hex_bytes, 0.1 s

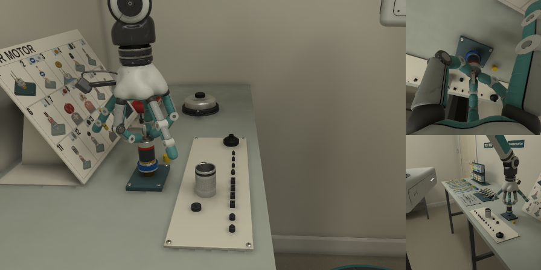R -122 270 628, 1 100 0, 62 -1 78, 18, tips 0 -17 133, 108 -35 133, 10 14 132, -10 14 133, -107 -35 134. Camera 1212, -1 39 92, 100 3 0

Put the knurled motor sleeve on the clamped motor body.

7FE805770800800800E1B800800800800800800800800800800800800800800800
